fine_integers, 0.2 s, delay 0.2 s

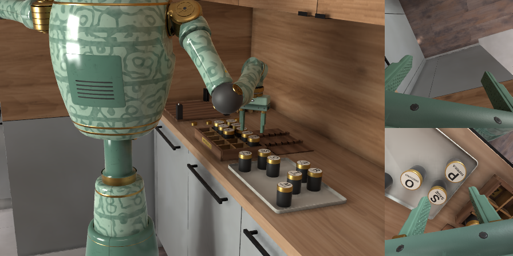R 135 -457 165, 0 -1 -100, 19 98 -1, 62. L 425 369 364, 0 0 -100, 0 100 0, 110. Base. Camera -1504 -577 674, 93 19 -30, 21 -98 1
13529,-45673,16455,3039,31231,-130,6171,42509,36922,36392,-18,31412,-21,11000,0,0,0

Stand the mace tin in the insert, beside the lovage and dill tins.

4218,-50004,15251,2627,31367,-154,6171,42538,36938,36362,-16,31412,-4,11000,-2,0,0
